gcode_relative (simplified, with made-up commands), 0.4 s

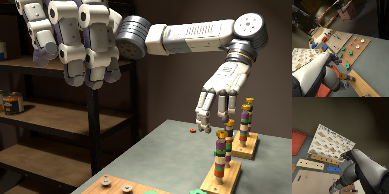R 634 53 355, 0 0 -100, 100 0 0, 96, tips 15 -12 123, 21 106 124, 4 106 125, -13 107 122, -28 104 102. L 551 452 173, 0 0 -100, 0 100 0, 67, tips 15 -6 124, 23 -88 125, 7 -88 125, -10 -41 65, -21 -39 59. Camera 870 -72 387, -70 67 -25, 69 72 0

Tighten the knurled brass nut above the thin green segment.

T2 G91 G1 X-69.1 Y-25.5 Z57.0 A0.0 B0.0 C0.0 S70.5
T2 M100 (ring) 0.0 1.1 1.0
